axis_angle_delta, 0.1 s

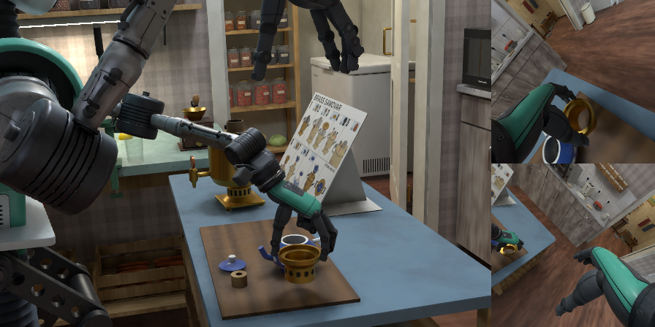R 366 -471 467, 1 0 -100, 100 1 1, 96, tips 15 -12 123, 21 106 124, 4 106 125, -13 107 122, -28 104 102. L 496 -225 94, -1 1 -100, -78 63 1, 77, tips 15 4 125, 24 -88 126, 6 -87 126, -11 -43 56, -22 -42 51. Base. Camera -4 -1128 546, 39 88 -26, 91 -41 -5

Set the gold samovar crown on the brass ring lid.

right position: 0.0 0.1 0.0
left position: 0.5 1.9 4.5; rotation: -0.70 -0.03 0.72 0.7; gripper: 6.2; thumb: 0.0 -1.1 0.2; index: 0.0 0.3 0.0; middle: 0.0 0.9 -0.1; ring: 0.0 0.0 0.0; little: 0.0 0.0 0.0
base: 0.0 0.0 0.0
